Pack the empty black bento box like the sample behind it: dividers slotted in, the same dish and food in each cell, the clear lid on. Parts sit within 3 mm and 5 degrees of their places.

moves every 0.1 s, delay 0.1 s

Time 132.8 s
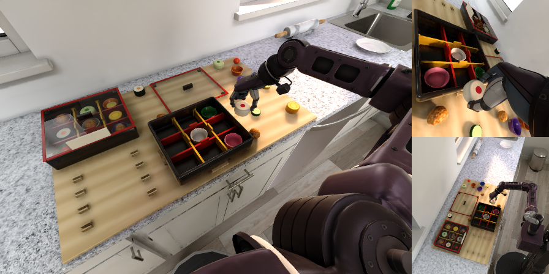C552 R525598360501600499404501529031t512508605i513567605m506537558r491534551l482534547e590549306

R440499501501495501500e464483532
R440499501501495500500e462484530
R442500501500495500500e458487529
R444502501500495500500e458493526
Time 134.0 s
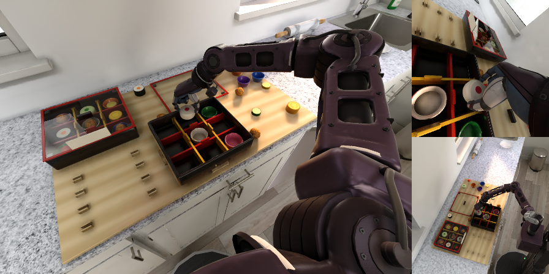C552 R483603362500600500401500515031t513508605i513567605m506537558r491535551l482534546e561542328

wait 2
R499499499
R499500499
R500506499
R501513499
R501519499
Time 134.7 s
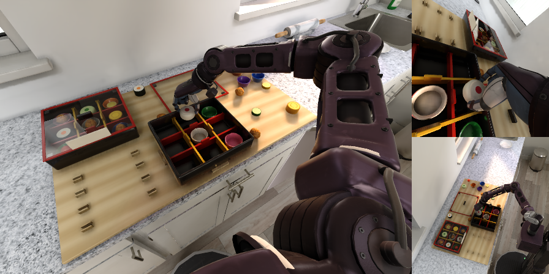C552 R483604362500600500401500515031t513508605i513567605m506537558r491535551l482534546e561542328

R500522498
R499520498
R500516498
R500510499
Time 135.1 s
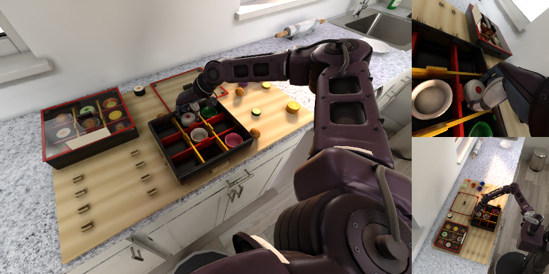C552 R483612362500600500401500515031t513508605i513567605m506537558r491535551l482534546e560546328

R500506499
R499503499
hold
hold
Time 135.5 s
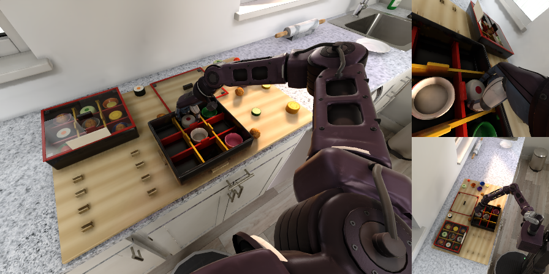C551 R483615362500600500401500515031t513508605i513567605m506537558r491535550l482534546e560547329

hold
hold
R500501499
R501501499
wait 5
Rt500502500i500498500
Rt499500500i500499500
Rt500498500i500502500
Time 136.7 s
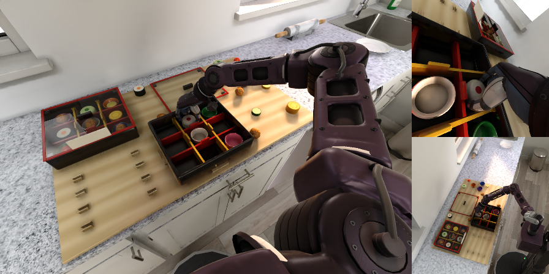C551 R484615362500600500401500515032t513508605i513567605m506537558r491535550l482534546e560548329

Rt500496500i500504500
hold
Rt500499500
R500496500t500501500i500501500
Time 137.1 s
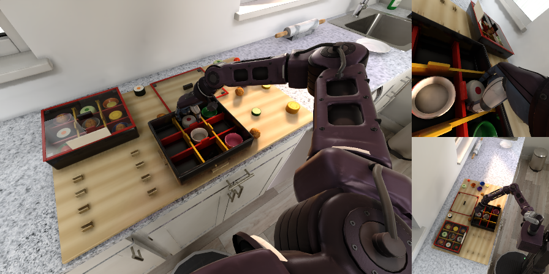C551 R484615362500600500401500515037t513504605i513571606m506537558r491535550l482534546e560548329

R500487500
R499475499500501500500i500503500m500500501e505487497
R499467498500502500500m500500502r500500502l500500501e504482497
R505466499500505500500m500500503l500499502e510483494
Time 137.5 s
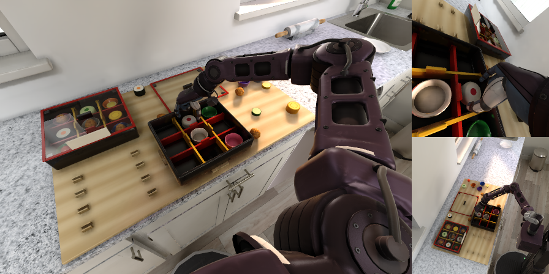C552 R484609362500600500401500516037t513505605i513573606m506537558r491535551l482534546e561546328

R515472502500511500500m500500503r500500503l500499502
R531480505500515500500l500499502
R546488508500515500500m500500502r500500502
R556492510500513500500l500500501
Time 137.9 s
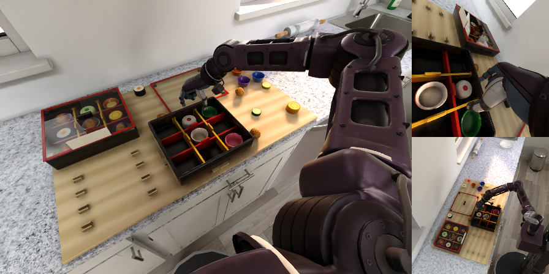C552 R492599364500600500405500530037t513505605i513574606m506536561r491535554l482533548e567540325

R559495511500511500500l500500501
R561496512500509499500r500499501
R560498512500508499500
R560499512500507500500
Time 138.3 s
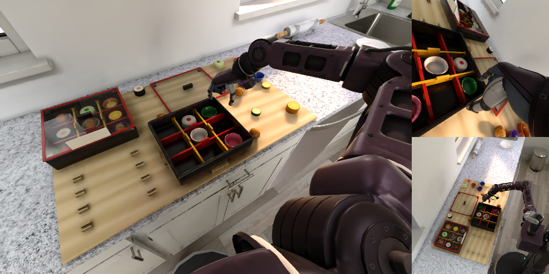C552 R514597368500600500410500543037t513505605i513574606m506536562r492534555l482532550e581545315

R560499512500507500500
R560499512500508500500
R559499512500509499500
R559500512500510499500
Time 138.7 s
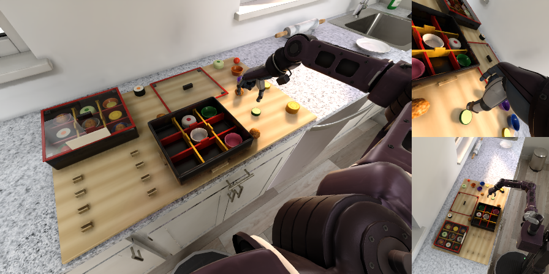C552 R538597373499600500415499552037t513505605i513574606m506536562r492534555l482532550e590549306

R559500512500511499500
R559500512500511500500
R560500512500511500500
R559501511500511499500
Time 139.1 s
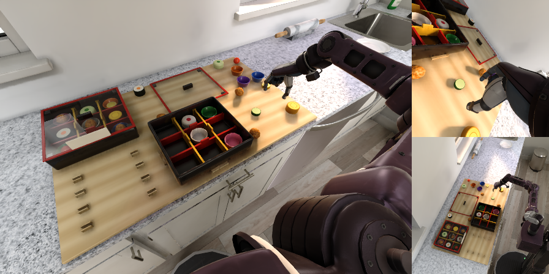C552 R561597378499600500423499563037t513505605i513574606m506536562r492534555l482532550e594551301

R556503511500511499500
R545508509500510499500
R528514506500508499500
R514516503500506499500
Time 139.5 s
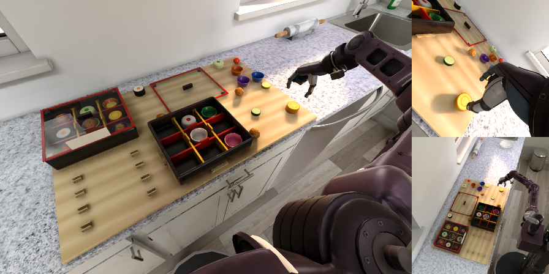C552 R581599382499600500432500573037t513505605i513574606m506536562r492534555l482532550e594551301

R504513501
R500508500501502500500
hold
hold
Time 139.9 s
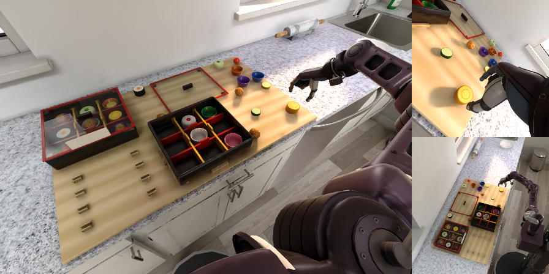C552 R583604383500600500435500576037t513505605i513574606m506536562r492534555l482532550e594552301

hold
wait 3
R497506498
R496514498499500499500t500504500i500496500m500500499r500500499
R496521498t500499500i500501500m499500500r500500501
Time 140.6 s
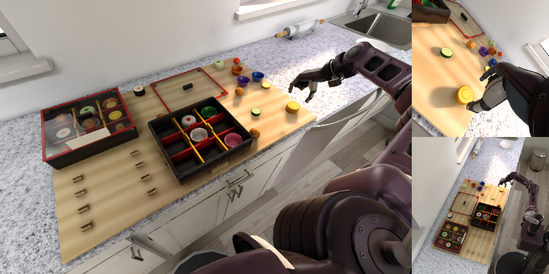C552 R583606383500600500436499577037t513505605i513574606m506536562r492534555l482532550e594552301

R497524499t500504500i500496500m500500499r500500499
R498521499t500499500i500501500m500500501r500500501
R499517499
R499510499
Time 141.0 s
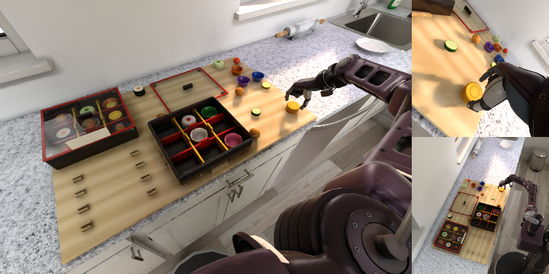C552 R582614383500600499436501577034t513507605i513572606m505536562r492534555l482532550e592552303

R499506499
R499502499
hold
hold
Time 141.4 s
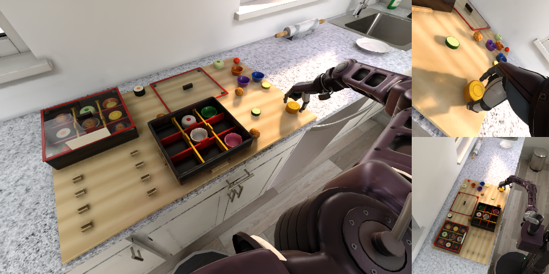C552 R582617383500600500436501577036t513506605i513573606m505536563r492534556l482532550e592552304

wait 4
R498499498
hold
hold
hold
R499491499
R499482499
